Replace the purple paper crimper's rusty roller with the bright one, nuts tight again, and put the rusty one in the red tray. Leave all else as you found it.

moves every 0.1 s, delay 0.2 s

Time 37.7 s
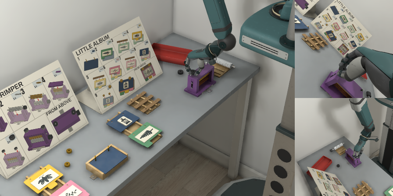C537 R551791671487599508416484553016t514531624i523558624m507566626e555662674

R509539478494495490500
R506537485495497492500
R503530492t504524491i499492497m499483492
R502520497499499498500
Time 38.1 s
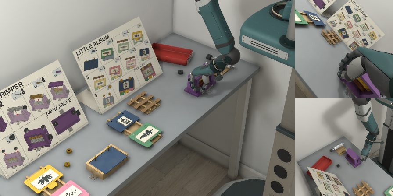C537 R556805663497600501412497547016t513531624i523558625m507566626e552674668

R501510499
R500503500
hold
hold
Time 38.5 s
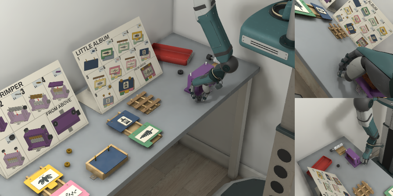C537 R556812661500600500411500546016t514531624i524558624m507566625e552678668

R500503500
R500506500
R500508500
R500507500t504524491
hold
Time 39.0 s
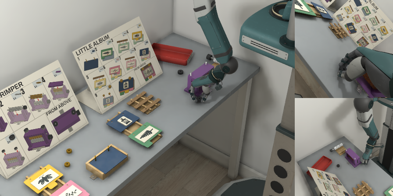C537 R556814661500600500411500546016t514531624i524558624m507566625e552680667

hold
R500500500
hold
Rt503519494i498494498m499487495
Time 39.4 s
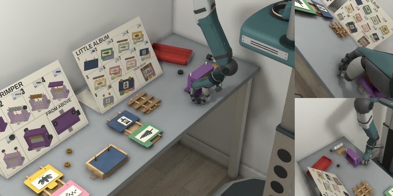C537 R556815661500600500411500546016t515531624i524558625m507566625e553681667

Rt501507498i499498499m500495498
Rt500499500i500501500m500501500
Rt500497500i500503500m500503500
Rt500496500i500505500m500505500
